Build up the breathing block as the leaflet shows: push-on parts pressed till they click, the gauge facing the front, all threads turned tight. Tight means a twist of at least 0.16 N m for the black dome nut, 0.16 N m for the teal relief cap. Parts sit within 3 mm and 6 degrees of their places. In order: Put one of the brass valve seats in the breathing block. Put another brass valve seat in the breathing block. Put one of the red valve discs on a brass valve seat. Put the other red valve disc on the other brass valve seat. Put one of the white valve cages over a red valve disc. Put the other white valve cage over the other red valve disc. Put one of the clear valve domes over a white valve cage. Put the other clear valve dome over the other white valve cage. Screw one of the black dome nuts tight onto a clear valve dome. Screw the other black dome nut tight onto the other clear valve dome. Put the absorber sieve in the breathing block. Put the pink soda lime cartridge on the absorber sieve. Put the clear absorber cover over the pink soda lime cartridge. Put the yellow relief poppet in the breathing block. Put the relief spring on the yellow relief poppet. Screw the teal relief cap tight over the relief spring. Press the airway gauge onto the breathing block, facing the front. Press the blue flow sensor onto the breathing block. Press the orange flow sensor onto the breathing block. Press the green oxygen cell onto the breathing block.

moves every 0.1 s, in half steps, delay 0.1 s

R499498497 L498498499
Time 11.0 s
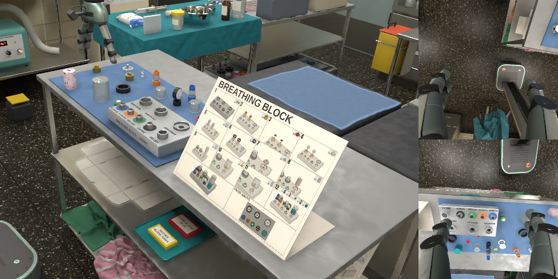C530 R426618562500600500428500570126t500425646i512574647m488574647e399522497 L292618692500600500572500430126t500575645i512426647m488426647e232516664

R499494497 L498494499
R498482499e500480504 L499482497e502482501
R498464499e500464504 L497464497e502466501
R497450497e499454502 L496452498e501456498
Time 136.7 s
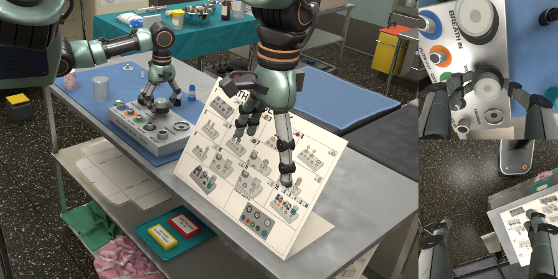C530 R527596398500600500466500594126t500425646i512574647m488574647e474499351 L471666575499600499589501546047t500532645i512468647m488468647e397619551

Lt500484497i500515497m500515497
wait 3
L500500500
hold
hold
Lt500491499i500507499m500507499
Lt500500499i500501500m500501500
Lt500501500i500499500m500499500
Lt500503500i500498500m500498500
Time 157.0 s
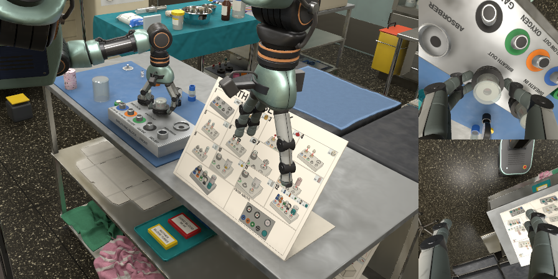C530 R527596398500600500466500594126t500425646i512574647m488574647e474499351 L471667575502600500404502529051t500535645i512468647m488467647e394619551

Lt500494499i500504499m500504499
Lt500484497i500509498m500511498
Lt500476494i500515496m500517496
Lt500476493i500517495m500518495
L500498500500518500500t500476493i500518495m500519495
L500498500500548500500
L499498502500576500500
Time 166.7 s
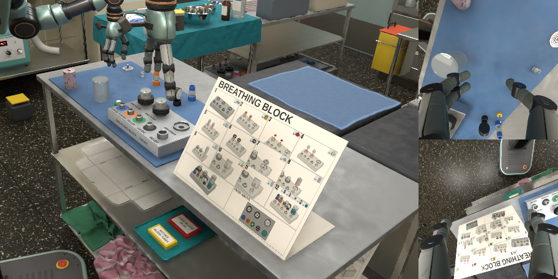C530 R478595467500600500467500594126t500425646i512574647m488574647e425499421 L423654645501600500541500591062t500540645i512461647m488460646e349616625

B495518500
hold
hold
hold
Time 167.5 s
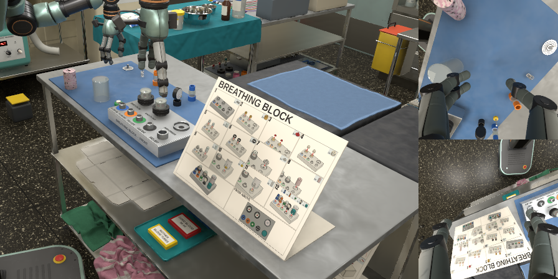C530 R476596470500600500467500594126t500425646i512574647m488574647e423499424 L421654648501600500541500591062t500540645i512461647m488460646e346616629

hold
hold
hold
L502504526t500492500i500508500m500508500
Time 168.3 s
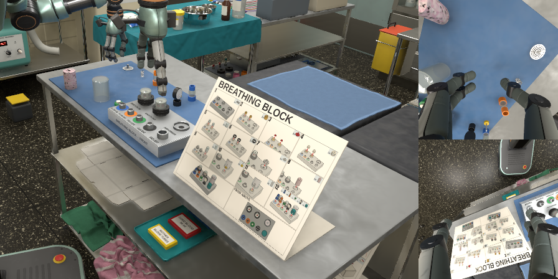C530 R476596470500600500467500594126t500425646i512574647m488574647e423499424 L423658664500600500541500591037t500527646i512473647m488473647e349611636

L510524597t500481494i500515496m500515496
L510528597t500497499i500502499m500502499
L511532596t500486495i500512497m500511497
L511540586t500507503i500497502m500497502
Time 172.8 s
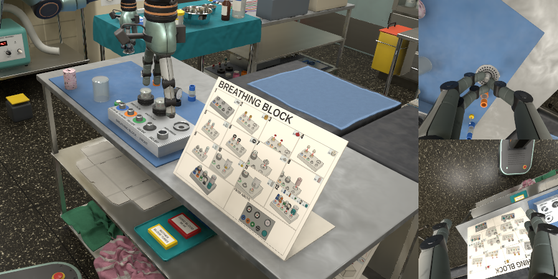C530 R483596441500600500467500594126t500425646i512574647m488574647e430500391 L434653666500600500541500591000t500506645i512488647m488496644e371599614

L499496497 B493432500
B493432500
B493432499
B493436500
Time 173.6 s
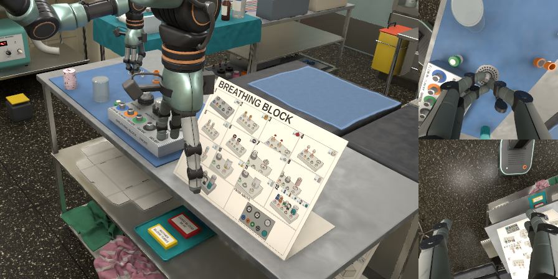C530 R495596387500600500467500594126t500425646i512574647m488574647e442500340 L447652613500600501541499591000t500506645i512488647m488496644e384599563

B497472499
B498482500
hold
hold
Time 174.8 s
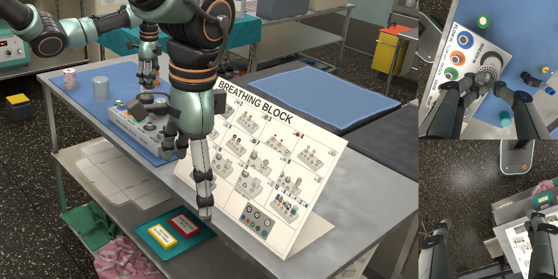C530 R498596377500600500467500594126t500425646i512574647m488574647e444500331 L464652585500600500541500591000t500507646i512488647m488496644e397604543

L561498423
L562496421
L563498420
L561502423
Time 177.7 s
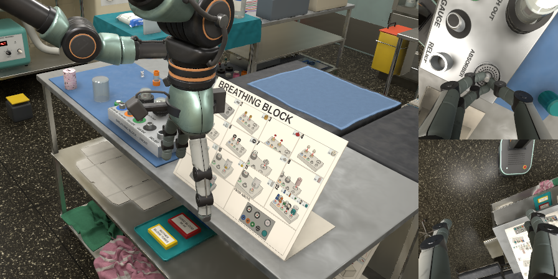C530 R497596377500600500467500594126t500425646i512574647m488574647e444500331 L491669553492600499541504591000t500507645i512488647m488497644e423596523

Lt500502500i500498500m500497500
Lt500504500i500497500m500496500
Lt500505500i500496500m500494501
L496498499t500516500i500488499m500483502
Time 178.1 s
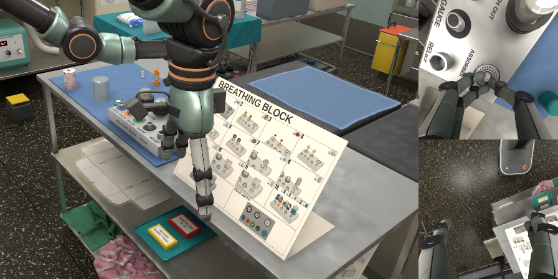C530 R497596377500600500467500594126t500425646i512574647m488574647e444500331 L491669553492600499541504591002t500509645i512485647m488495644e423596523

Lt500526499i500482499m500471502
Lt500534498i500476499m500460500
Lt500536499i500482500m500459499
Lt500531499i500491500m500479499
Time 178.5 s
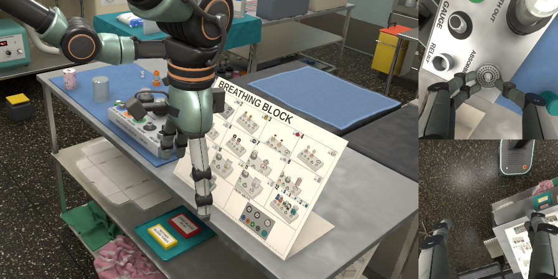C530 R497596377500600500467500594126t500425646i512574647m488574647e444500331 L491668553493600499541504591052t500534644i512465646m488465646e423597523

Lt500504501i500498500m500499501
Lt500493502m500509502
Lt500490502
Lt500494501m500505501
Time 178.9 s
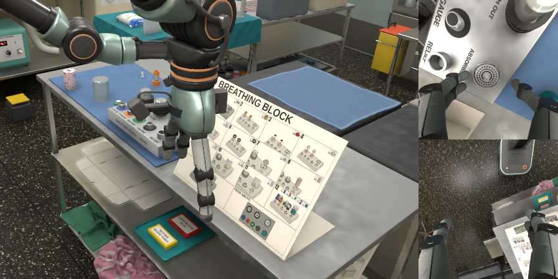C530 R498596377500600500467500594126t500425646i512574647m488574647e444500331 L491669553492600499541504591070t500545645i512460646m488457646e423597523

hold
L497494501
L499474502500500493500
L497452501500500486500
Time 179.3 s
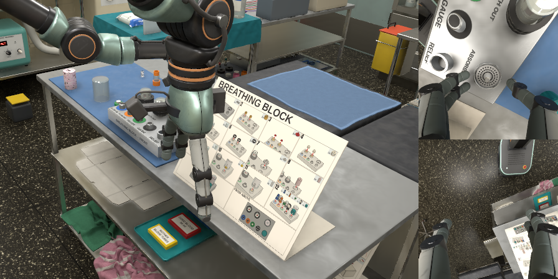C530 R497596377500600500467500594126t500425646i512574647m488574647e444500331 L491668553493600499541504591064t500541645i512460646m488460647e422598523

L493440500502500487500
L493434500
L496454499
L500478500
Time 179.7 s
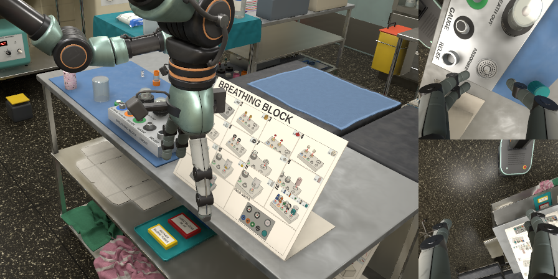C530 R497596377500600500467500594126t500425646i512574647m488574647e444500331 L491655553501600500541500591064t500541645i512460646m488460647e417603523

hold
hold
hold
L496498499 B495504500
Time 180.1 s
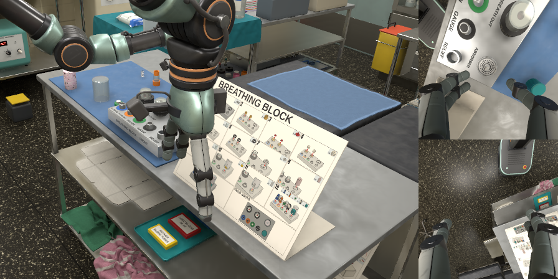C530 R498596377500600500467500594126t500425646i512574647m488574647e444500331 L491655553500600500541500591064t500541645i512460646m488460647e418602523

B485513501
B473523501
B464530501
B459533502
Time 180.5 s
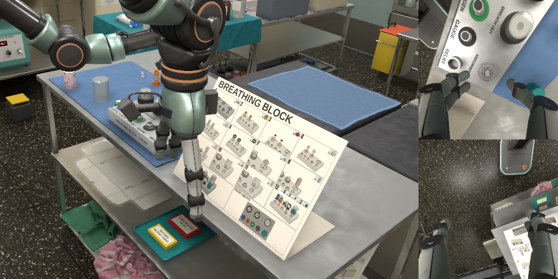C530 R490597380499600500467499594126t500425646i512574647m488574647e432500335 L483655556499600500541500591064t500541645i512460646m488460647e405603527

B463531502
B472523501
B485513500
hold
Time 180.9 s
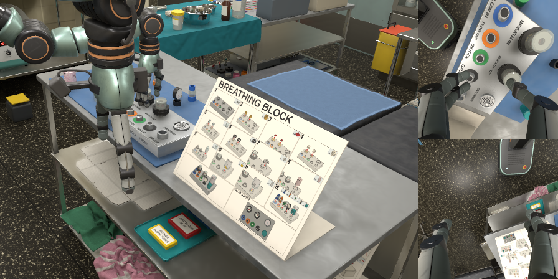C530 R468594389501600500466501594126t500425646i512574647m488574647e417499343 L461654565501600500540500592064t500541645i512460646m488460647e390602533

hold
hold
hold
hold
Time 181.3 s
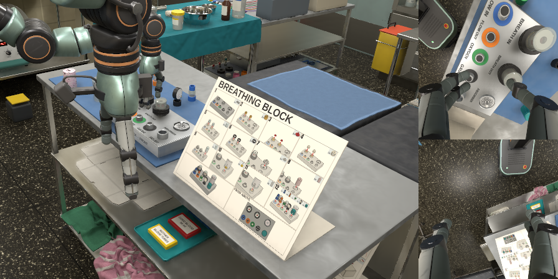C530 R473597387499600500466500594126t500425646i512574647m488574647e418500342 L466655563499600500540500592064t500541645i512460646m488460647e391602533

hold
hold
hold
hold
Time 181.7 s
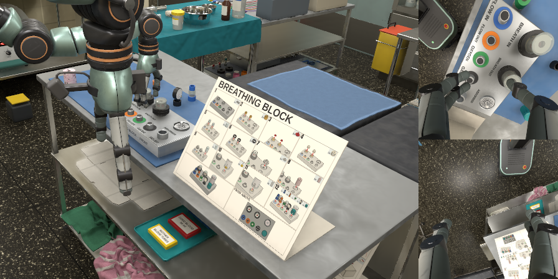C530 R470595388500600500466500594126t500425646i512574647m488574647e418500342 L463654564500600500540500592064t500541645i512460646m488460647e390602533

hold
L473492520500498500500
L447486544
L426490563500496500500
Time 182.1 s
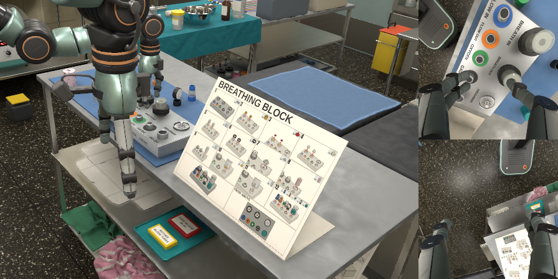C530 R471596388499600500466500594126t500425646i512574647m488574647e418500342 L461654567500600500539500592064t500541645i512460646m488460647e386604536

L418494575500494500500
L416498578500492500500
L416500578500494500500
L414500577500494500500
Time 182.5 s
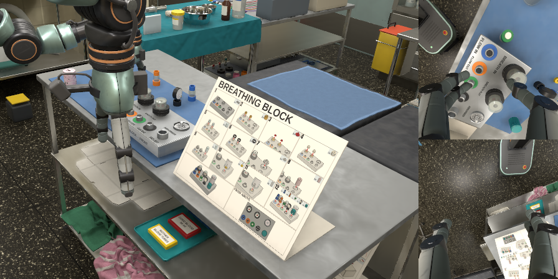C530 R471596388500600500466500594126t500425646i512574647m488574647e418500342 L444653582500600500536500593064t500541645i512460646m488460647e372607547

L416498575500492500500
L416496575500492500500
L417498574500492500500
L417498576500492500500
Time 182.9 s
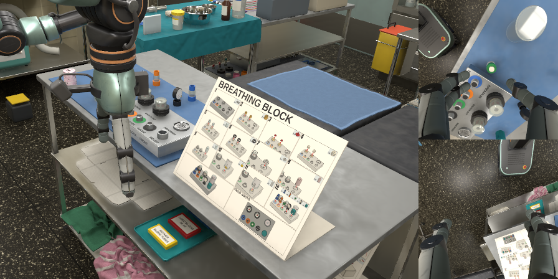C530 R471596388500600500466500594126t500425646i512574647m488574647e418500342 L427653598500600500531500595064t500541645i512460646m488460647e357604559

L414498577500492500500
L416498575500492500500
L417500574500492500500
L417500574500494500500
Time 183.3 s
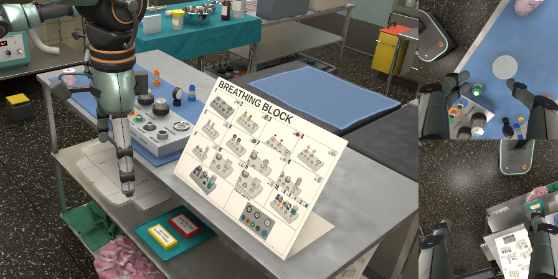C530 R471596388500600500466500594126t500425646i512574647m488574647e418500342 L411653612500600500526500597064t500541645i512460646m488460647e346599567

L414498577500494500500
L417502574500494500500
L421508571500494500500
L423518568500494500500
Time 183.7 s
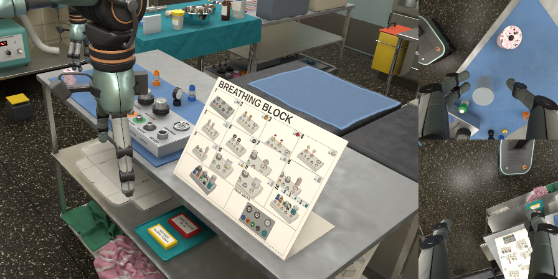C530 R471596388500600500466500594126t500425646i512574647m488574647e418500342 L392654631500600500520500598064t500541645i512460646m488460647e336589575

L432528559502494501500
L452536540502496501500
L476536520
L491522506
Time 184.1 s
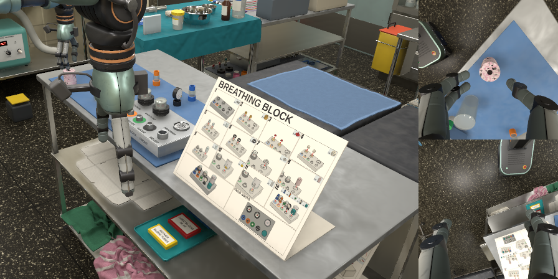C530 R471596388500600500466500594126t500425646i512574647m488574647e418499342 L380661642500600499517501599064t500541645i512460646m488460647e339588575

hold
hold
hold
hold
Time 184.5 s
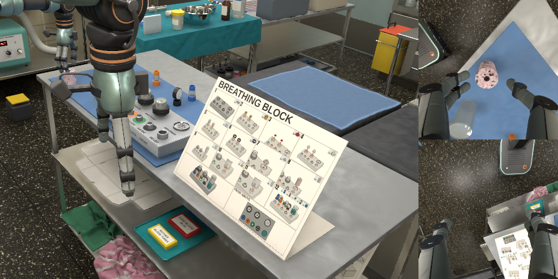C530 R471596388500600500466500594126t500425646i512574647m488574647e418499342 L379663642500600500517500599064t500541645i512460646m488460647e340588575

hold
L500498497
L501498496
hold
hold
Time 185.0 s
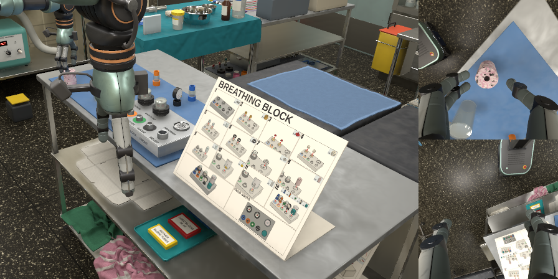C530 R471596388500600500466500594126t500425646i512574647m488574647e418499342 L380663642499600500517500599064t500541645i512460646m488460647e339588575

hold
L498512496501500498500t500495500i500505500m500505500
L496528495
L496530495t500495500i500505500m500505500
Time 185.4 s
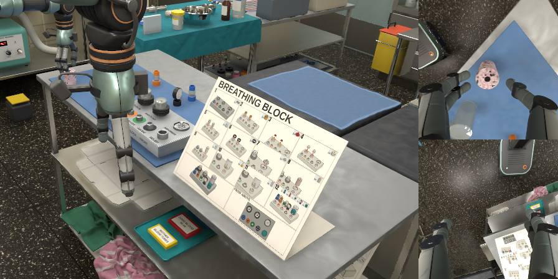C530 R471596388500600500466500594126t500425646i512574647m488574647e418499342 L379666642500600500517500599058t500538645i512463646m488463647e340589575

L500520497t500495500i500505500m500505500
L500508497t500495500i500505500m500505500
Lt500495500i500505500m500505500
L497498498t500495500i500505500m500505500
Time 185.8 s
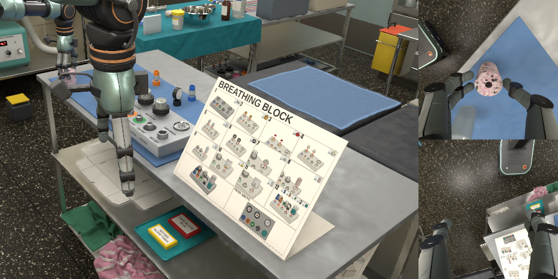C530 R471596388500600500466500594126t500425646i512574647m488574647e418499342 L379669642500600500517500599047t500532645i512468646m488468647e342590574

Lt500495500i500505500m500506500
Lt500495500i500505500m500506500
Lt500495500i500505500m500506500
Lt500499500i500501500m500501500
Lt500495499i500503499m500504499
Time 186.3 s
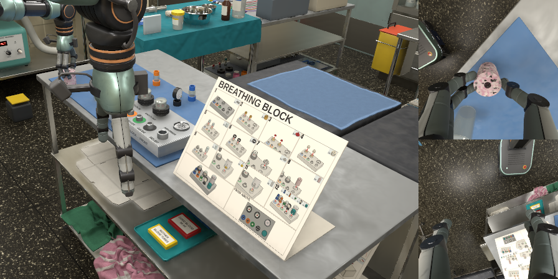C530 R471596388500600500466500594126t500425646i512574647m488574647e418499342 L379669641500600500517500599038t500528646i512473647m488474647e342590574

L498494499t500490497i500507498m500508497
L498470499t500486496i500510498m500511497
L497442500498498499500m500510497
L497418498i500510497m500510497
L497408498t500487496
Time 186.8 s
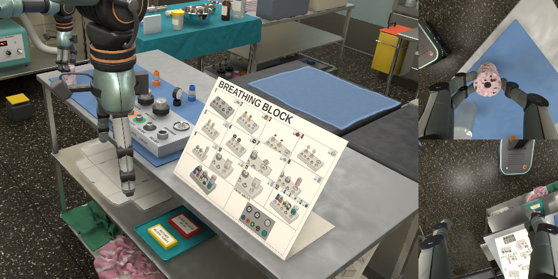C530 R471596389500600500466500594126t500425646i512574647m488574647e418499342 L379663642500600500516500599036t500527645i512474647m488475647e338588575

L497414498
L500430497i500510498
L500460497
hold
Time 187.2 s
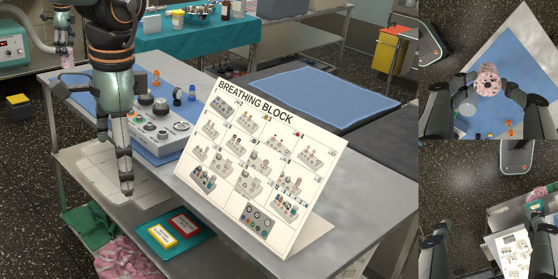C530 R471596388500600500466500594126t500425646i512574647m488574647e418499342 L379645642500600500516500599035t500527645i512474646m488475646e330580579

hold
hold
B500499500
B505493500
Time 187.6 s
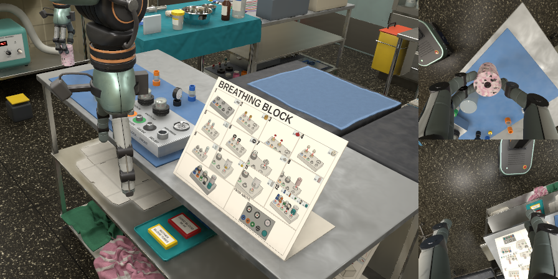C530 R471596388500600500466500594126t500425646i512574647m488574647e418499342 L379645642500600499516500599035t500527645i512474646m488475646e331580579

B513480500
B522467499
B528459499
B530456499
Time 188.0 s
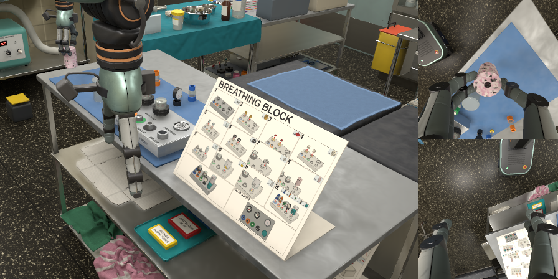C530 R476594385501600499466501594126t500425646i512574647m488574647e425500337 L385646638501600499516501599035t500527645i512474646m488475646e337580574

B528459499
L494498501 B521468499
B512482500
hold
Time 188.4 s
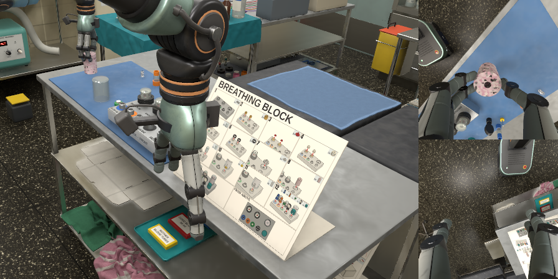C530 R498597368499600500467499594126t500425646i512574647m488574647e442500322 L407644622500600500517500599035t500527645i512474646m488475646e356580560

hold
hold
hold
hold
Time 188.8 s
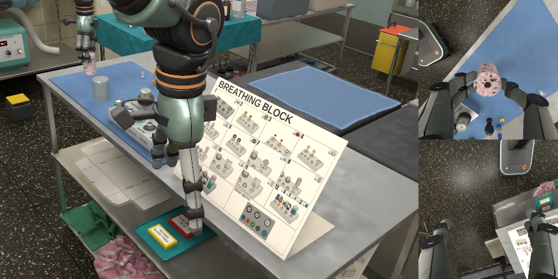C530 R494595370500600500467500594126t500425646i512574647m488574647e442500323 L403645624501600499516501599035t500527645i512474646m488475646e355580561

hold
hold
hold
hold
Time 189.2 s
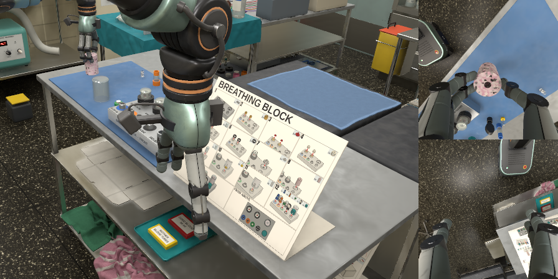C530 R496596369499600500467500594126t500425646i512574647m488574647e442499323 L406645623500600500517500599035t500527645i512474646m488475646e356580560

hold
L516482484
L538468466502500501500
L559470446
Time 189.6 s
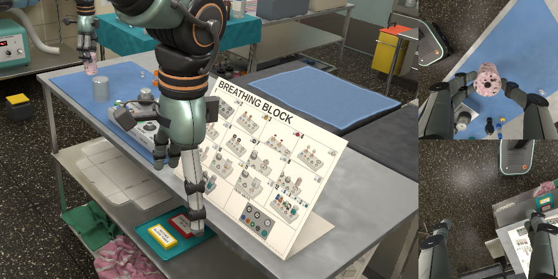C530 R495595370500600500467500594126t500425646i512574647m488574647e442499323 L407643621501600500517500599035t500527645i512474646m488475646e355580560

L574484432
L582492428
L585498427
L585498427
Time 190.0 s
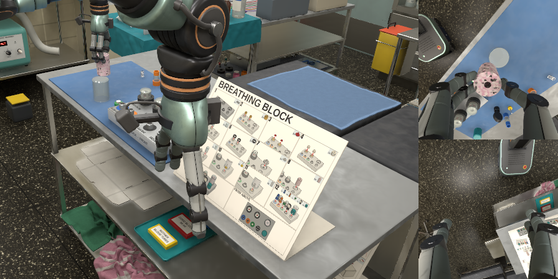C530 R495596369500600500467500594126t500425646i512574647m488574647e442499323 L423640608500600500516500599035t500527645i512474646m488475646e362588557

L585498427
L585496427
L585496427
L583496426
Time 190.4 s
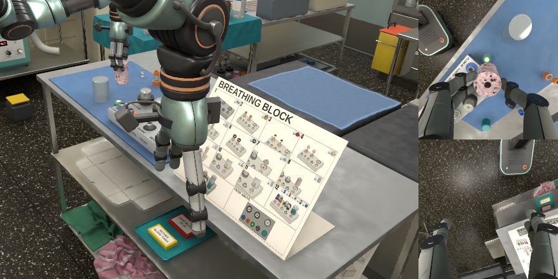C530 R496596370500600500467500594126t500425646i512574647m488574647e442499323 L441640593500600500516500599035t500527645i512474646m488475646e377597549

L583498426
L584498429
L582498431
L585498427
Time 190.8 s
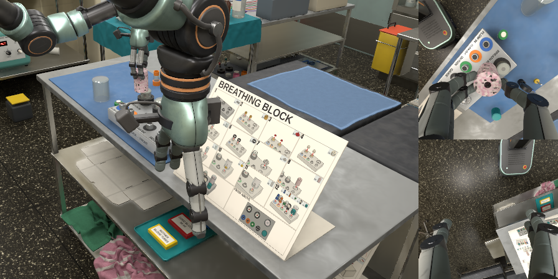C530 R496596369500600500467500594126t500425646i512574647m488574647e442499323 L457640580500600500516500599035t500527645i512474646m488475646e390601541

L583498426
L582500428
L580504431
L576518436
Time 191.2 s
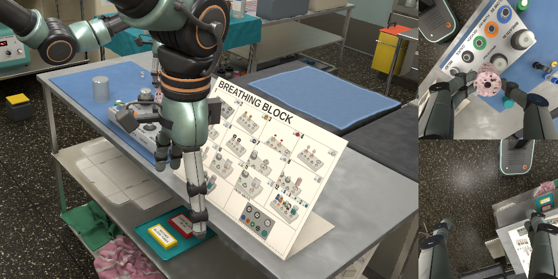C530 R496596369500600500467500594126t500425646i512574647m488574647e442500323 L478641563500600500516500599035t500527645i512474646m488475646e410600526

L560532449
L536544466
L511542488
L497526501
